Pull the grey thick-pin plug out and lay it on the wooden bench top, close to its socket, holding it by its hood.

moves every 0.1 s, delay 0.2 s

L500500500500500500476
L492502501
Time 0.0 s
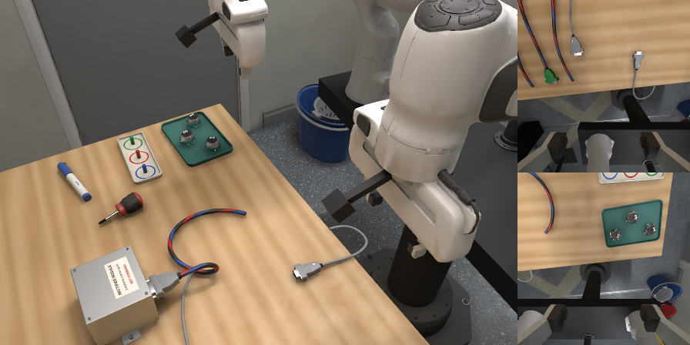C543 R485609450500600500464500593080e566532535 L539613349500600500463500593080e649528386

L480504502499499501500
L467508504499499502500
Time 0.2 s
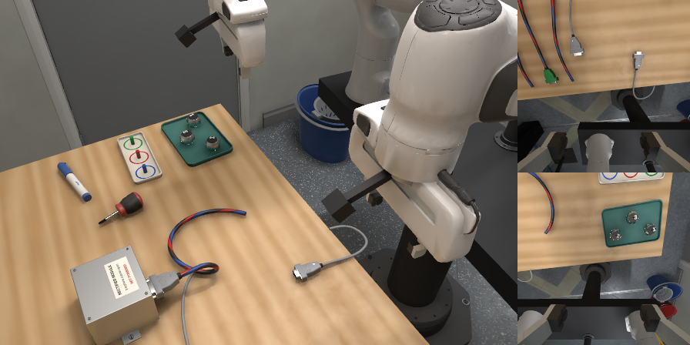C543 R485609450500600500464500593080e566532535 L539613349500600500463500593080e649528386

L458510506499499503500
L453512506499498503500
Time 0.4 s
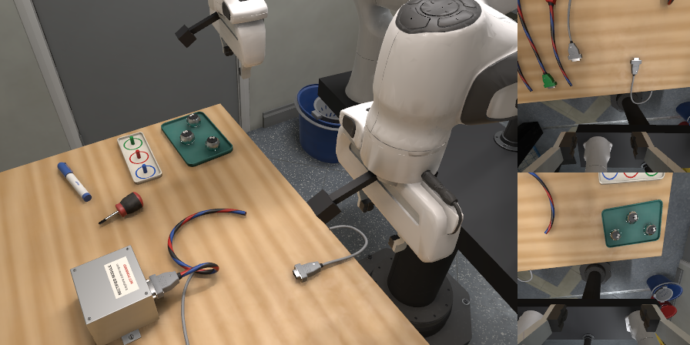C543 R485609450500600500464500593080e566532535 L533614350499600499462500593056e645528385

L452512506498498504500
L452512506498498504500
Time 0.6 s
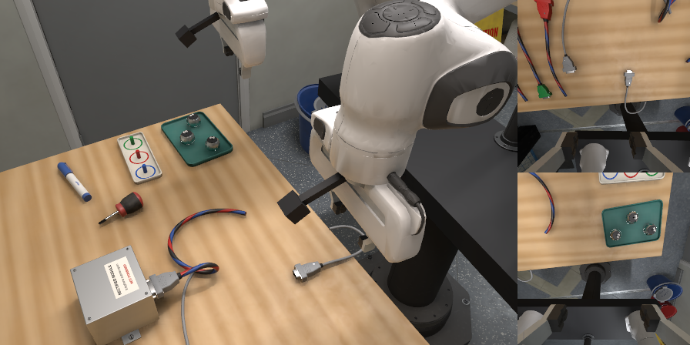C543 R486609450500600500464500593080e566532535 L524616351497600499462500592056e638529383

L452513506498499504500
L452514505499499504500
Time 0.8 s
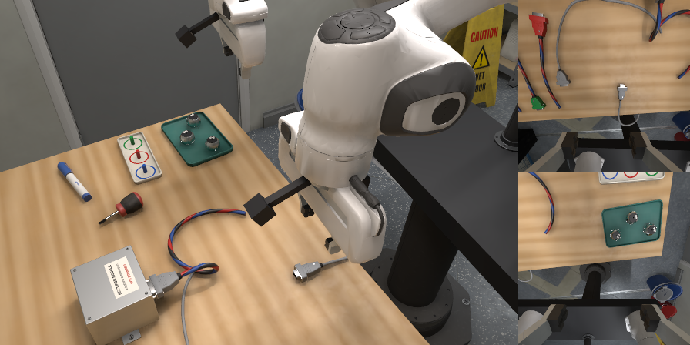C543 R486609450500600500464500593080e566532535 L513619353495600497460501592056e629531380

L453514506499498504500
L453515506498498504500
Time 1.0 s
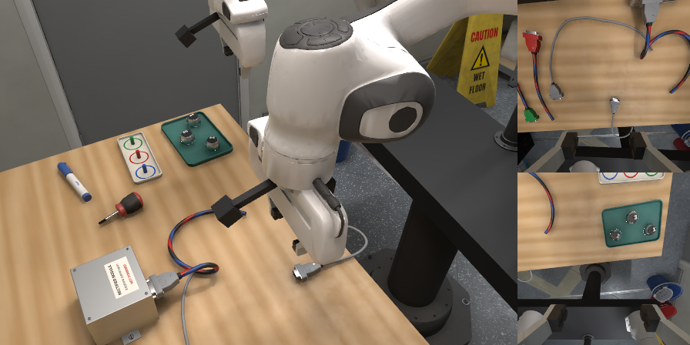C543 R485609450500600500464500593080e566532535 L503622354493600496459501591056e621533378

L453517506498499504500
L454518506499498504500
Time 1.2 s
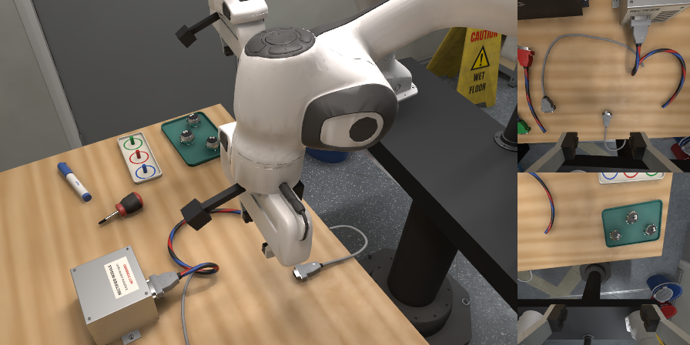C543 R486609450500600500464500593080e566532535 L492625356491599495457500591056e612537376

L455519505498498504500
L456523505498499504500
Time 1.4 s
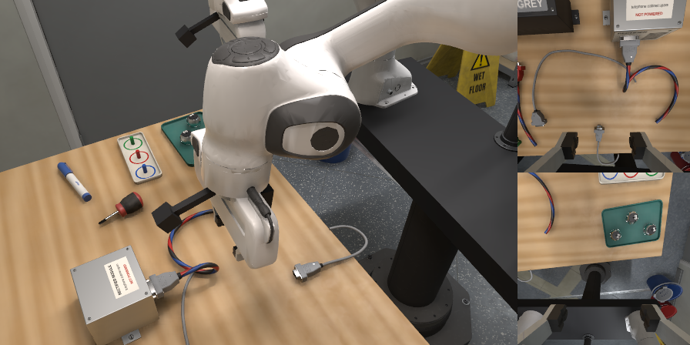C543 R485609450500600500464500593080e566532535 L482629357488599494457501590056e604542374

L458527505498499504500
L468528503499498504500
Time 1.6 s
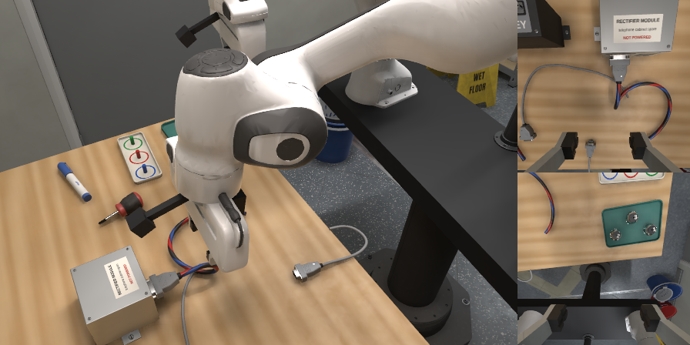C543 R486609450500600500464500593080e566532535 L472633359486599492455501589056e596548374

L481524502499499504500
L492515500
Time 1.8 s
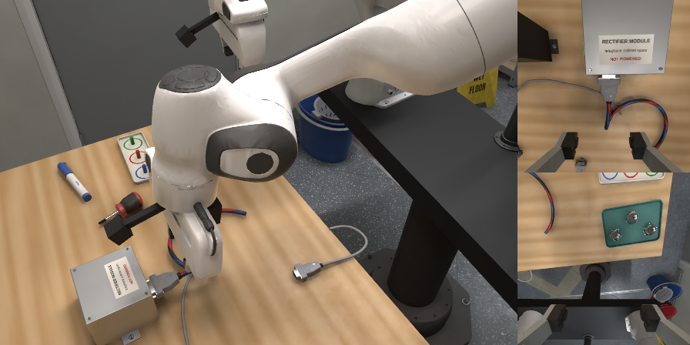C543 R485609450500600500463500593080e566532535 L463639360484598491454501589056e588556374

L497507500
hold
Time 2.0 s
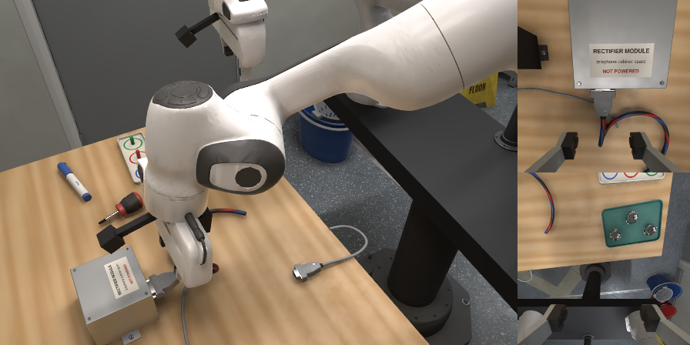C543 R486609450500600500464500593080e566532535 L460644360482598491454500589056e584561374

hold
L500501500
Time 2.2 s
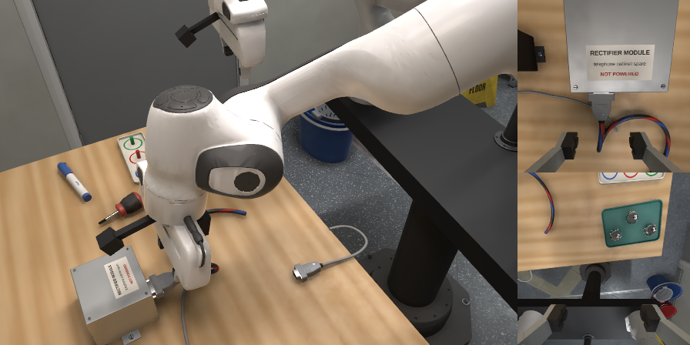C543 R485609450500600500464500593080e566532535 L460645360482598491454500589056e583561374

L497508497
L495517495
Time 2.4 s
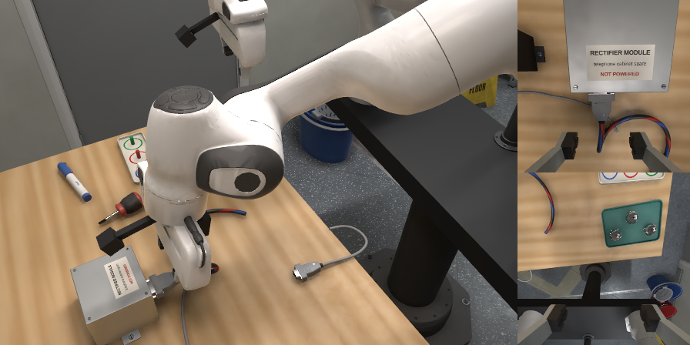C543 R485609450500600500464500593080e566532535 L460645360482598491454500589056e583561374

L494524494
L494523495
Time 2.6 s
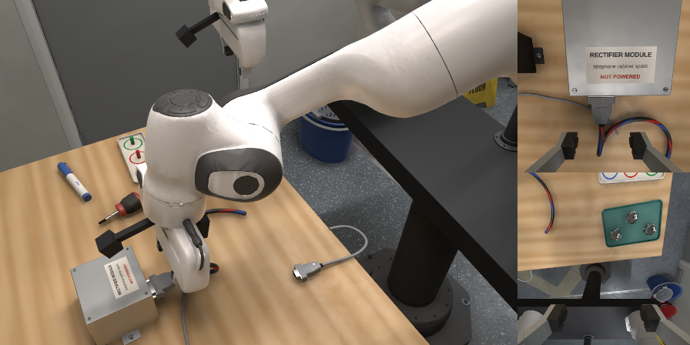C543 R486609450500600500464500593080e566532535 L459647360482598491454500589056e583562373

L495519497
L497513498
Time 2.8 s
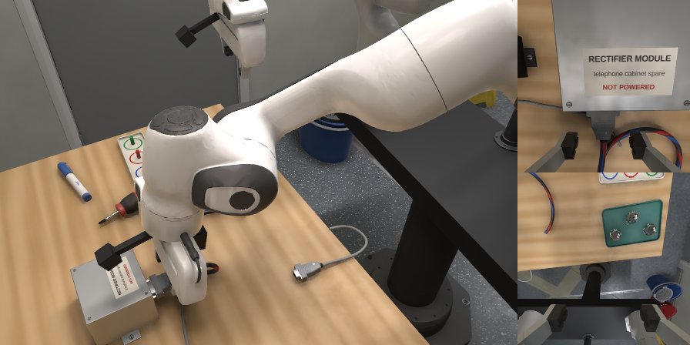C543 R486609450500600500464500593080e566532535 L458653358482598491454500589056e580566373

L499506499
hold
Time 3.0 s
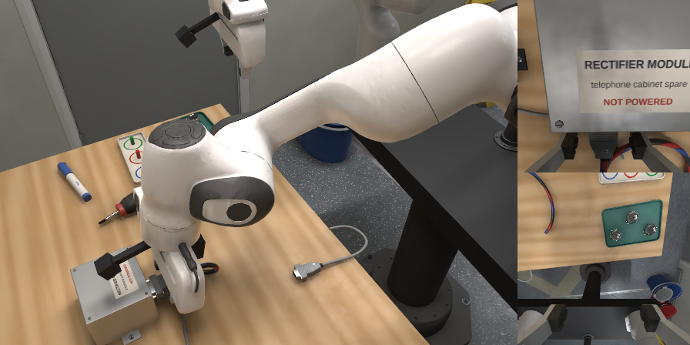C543 R486609450500600500464500593080e566532535 L457657358482598491454500589056e579569372

hold
hold
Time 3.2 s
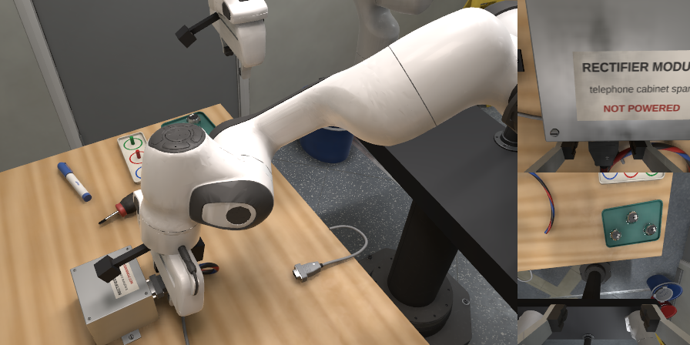C543 R486609450500600500464500593080e566532535 L457658358482598491454500589056e578570372

L500500500500499500460
L500500500500499500460
L500500500500500500460
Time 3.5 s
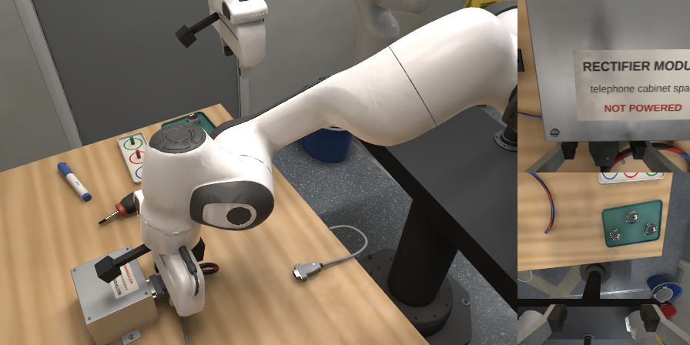C543 R486609450500600500464500593080e566532535 L457658358481598491454500589056e578569372

hold
hold
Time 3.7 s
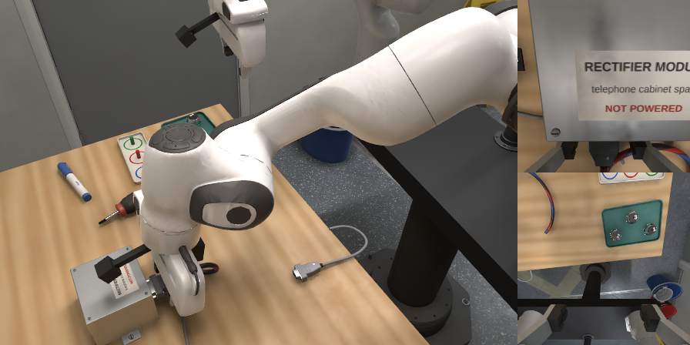C543 R486609450500600500464500593080e566532535 L457658358482598490453500588056e578570372

L500500500500500500465
hold
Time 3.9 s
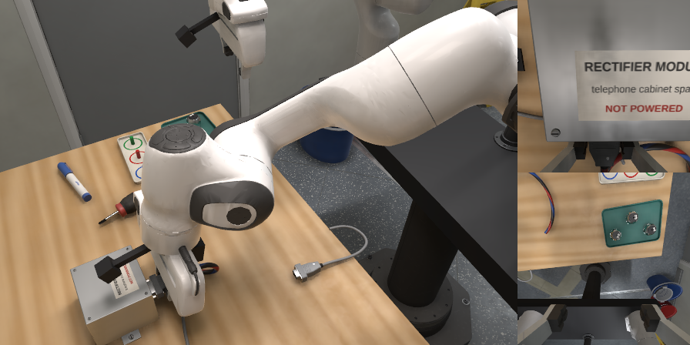C543 R486609450500600500464500593080e566532535 L457658358481598491453500588028e578570372

hold
L501500501
L503500502
L505500503
L507500504
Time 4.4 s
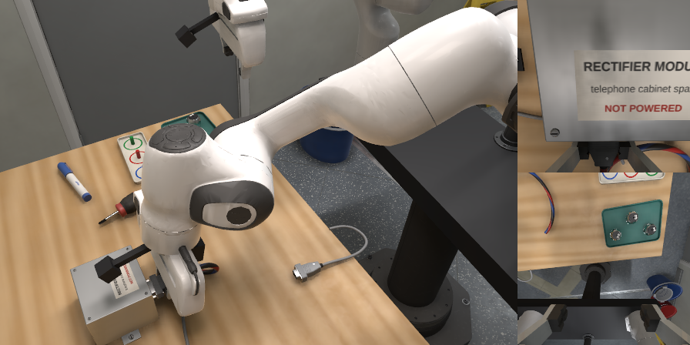C543 R485609450500600500464500593080e566532535 L457658358481598490453500588028e578569372

L509499505
L510499506
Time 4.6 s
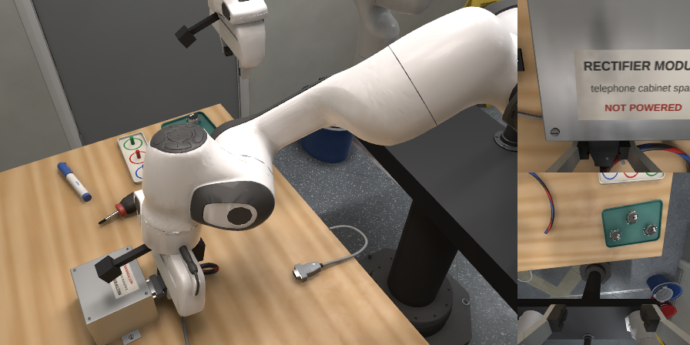C543 R485609450500600500464500593080e566532535 L457658358481598490453500588028e578569372

L508500505
L507500504
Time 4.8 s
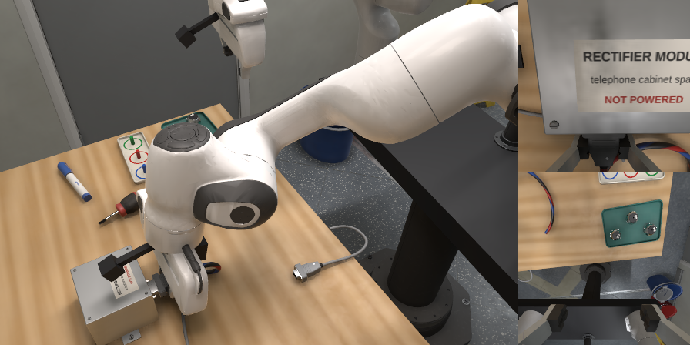C543 R485609450500600500464500593080e566532535 L458658359481598491453500588028e579568373

L507500503
L506499504
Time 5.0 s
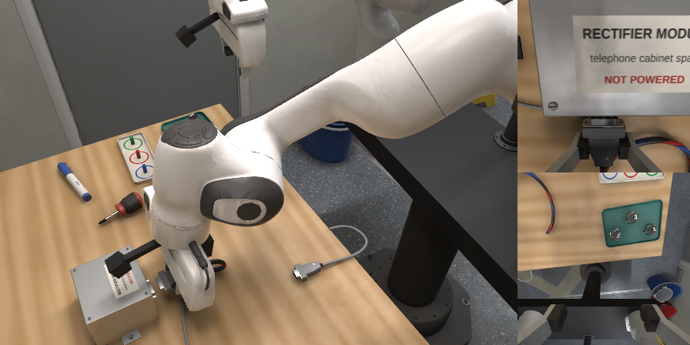C543 R486609450500600500464500593080e566532535 L460658360481598490453500588028e580566373

L504500503
hold
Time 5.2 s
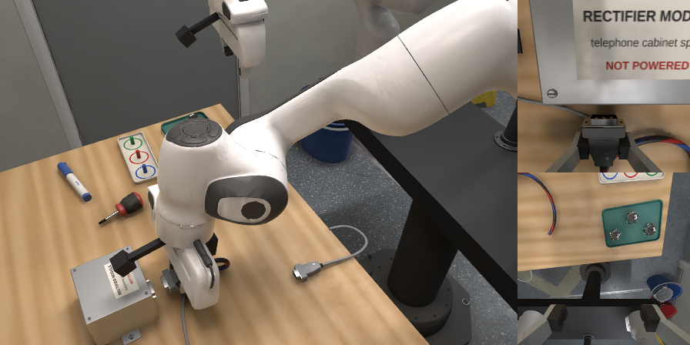C543 R486609450500600500464500593080e566532535 L462658360481598490453500588028e581564373

hold
hold
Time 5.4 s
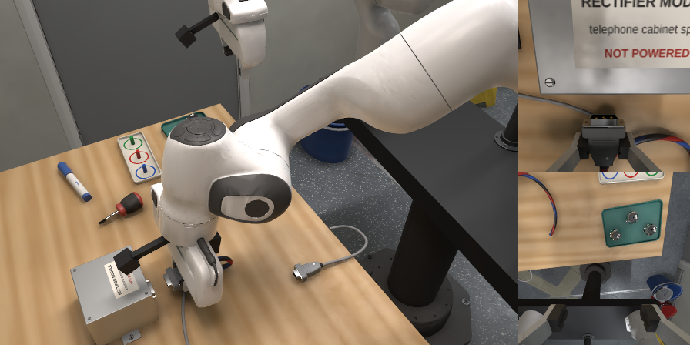C543 R486609450500600500464500593080e566532535 L463657361481598490453500588028e582563374

hold
L505501499501498498500
L510502497503495495500
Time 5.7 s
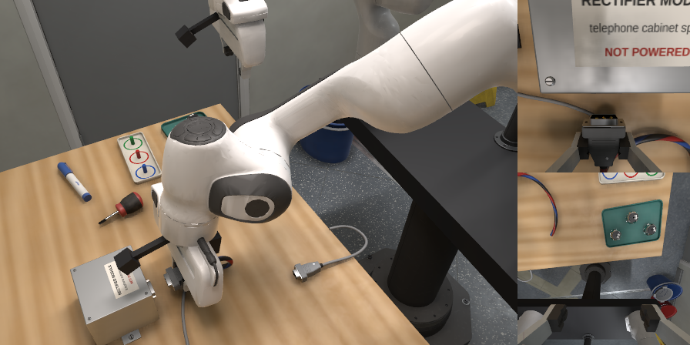C543 R486609450500600500464500593080e566532535 L463658361482598490453500588028e582563374

L513502496505493494500
L514502496505493493500
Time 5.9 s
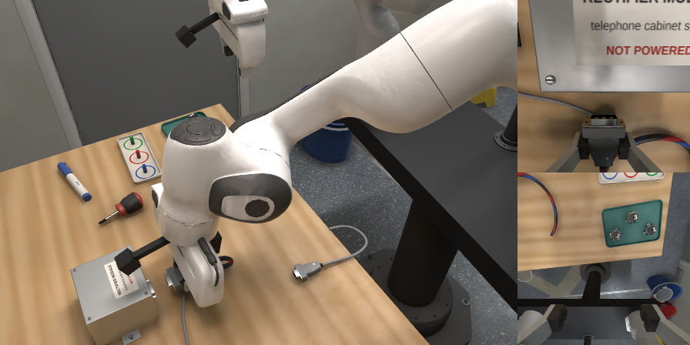C543 R485609450500600500464500593080e566532535 L464658361483598491452500588028e582563374

L515503496505493493500
L513504496505493493500
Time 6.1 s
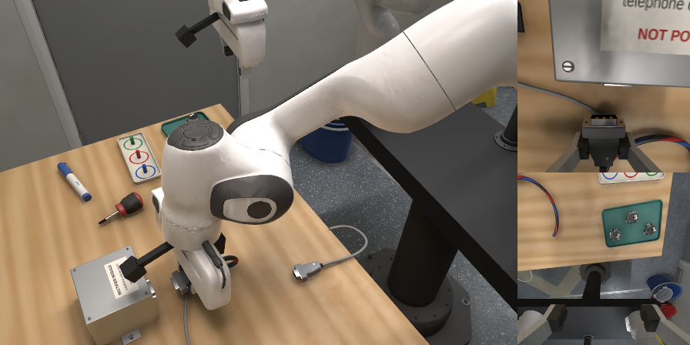C543 R485609450500600500464500593080e566532535 L467659360489599494446499584028e583563372

L512507496505493493500
L511509498505493493500
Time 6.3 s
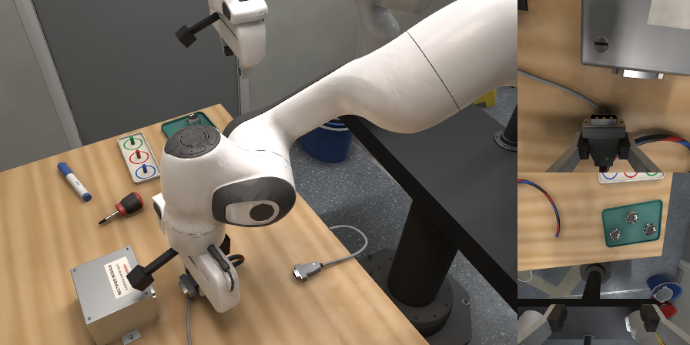C543 R486609450500600500464500593080e566532535 L470659359493600496443499582028e583562372

L508509499504494494500
L505508499503496495500
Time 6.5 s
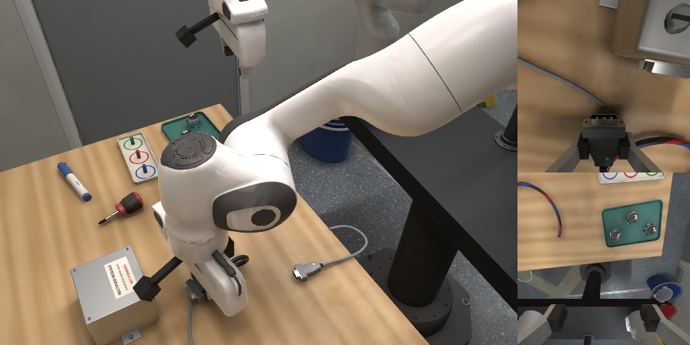C543 R486609450500600500464500593080e566532535 L472660358498600500438499579028e583563371

L502506500503497497500
L501504500502498498500
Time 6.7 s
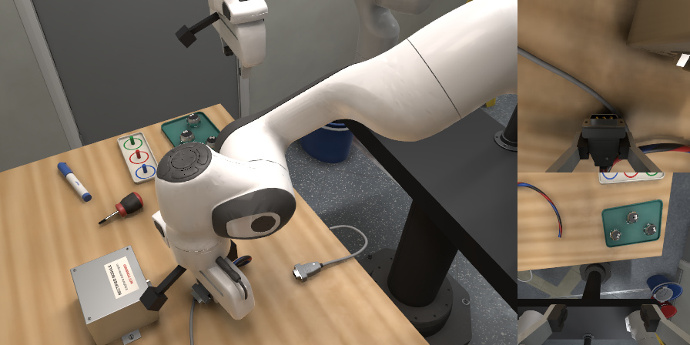C543 R486609450500600500464500593080e566532535 L474662358503600503434500575028e582564370

hold
L500504500
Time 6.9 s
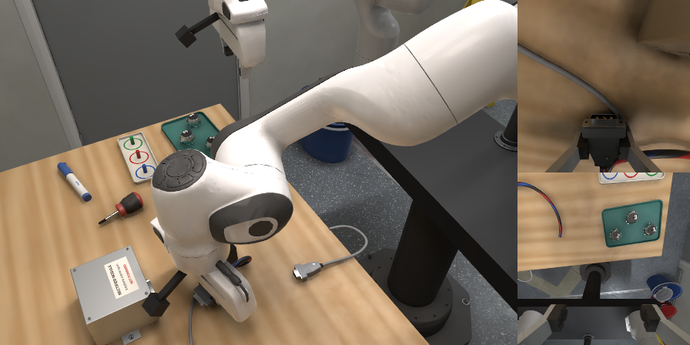C543 R486609450500600500464500593080e566532535 L475664358505600505433500574028e581565370

L500503499
hold
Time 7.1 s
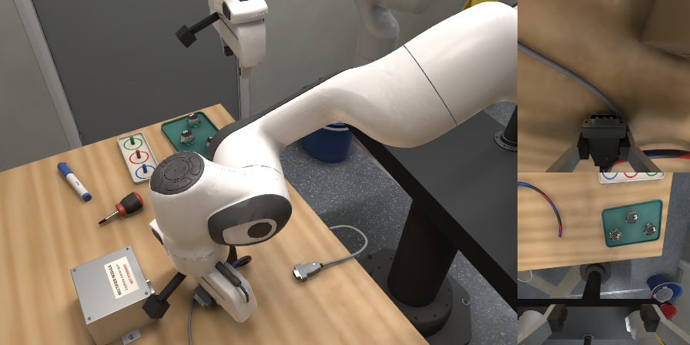C543 R486609450500600500464500593080e566532535 L475664358506600506432500573028e581566369

hold
hold
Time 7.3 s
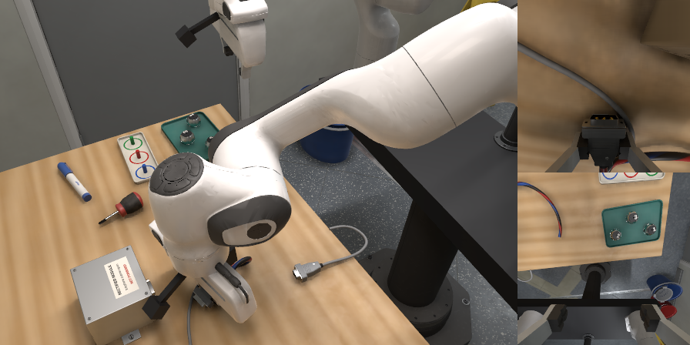C543 R486609450500600500464500593080e566532535 L475664358506600506432500573028e581566369

hold
L500502500
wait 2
L500500500
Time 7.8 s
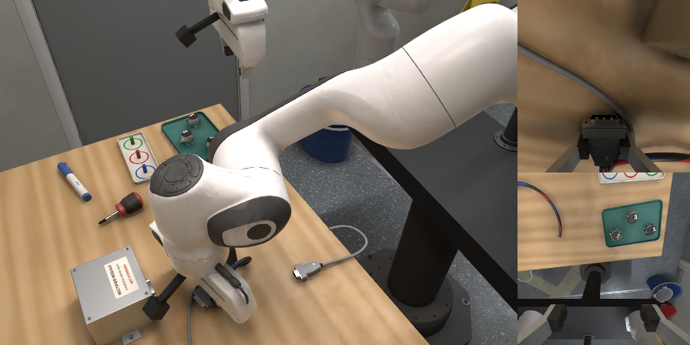C543 R486609450500600500464500593080e566532535 L475664358506600506432500573028e581566369

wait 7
L500500500500500500528
hold
hold
hold
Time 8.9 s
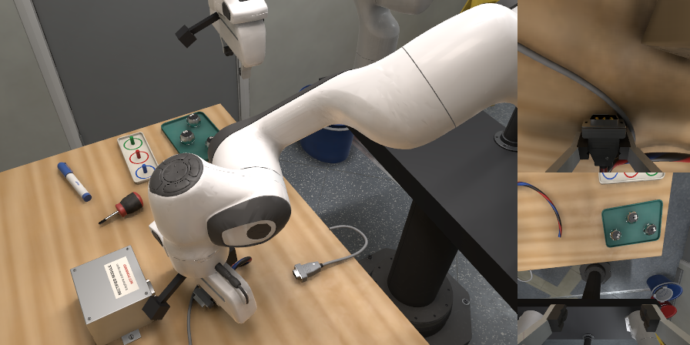C543 R486609450500600500464500593080e566532535 L475664358506600506432500573028e581566369

hold
hold
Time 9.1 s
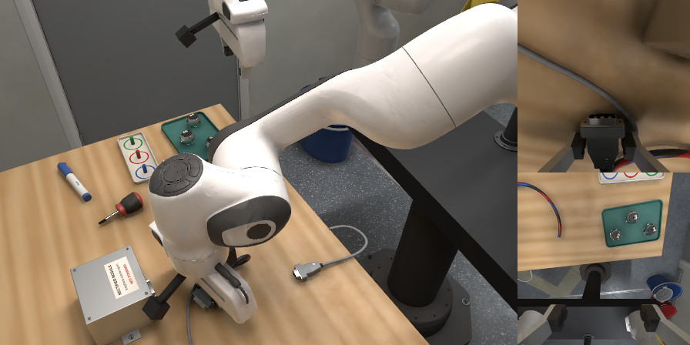C543 R486609450500600500464500593080e566532535 L475664358506600506432500573049e581566369

L500498500
L500490500
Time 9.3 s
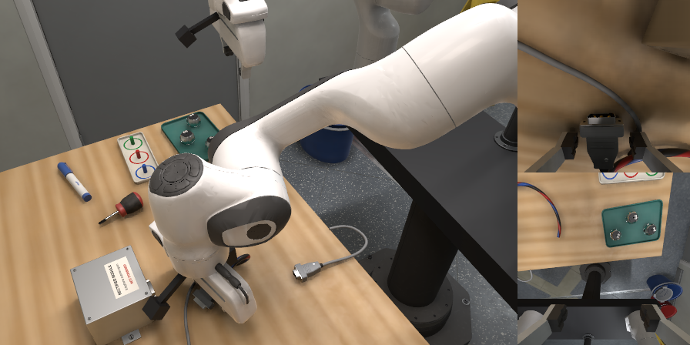C543 R486609450500600500464500593080e566532535 L475664357506600506432500573056e581566369

L501478501
L502462502
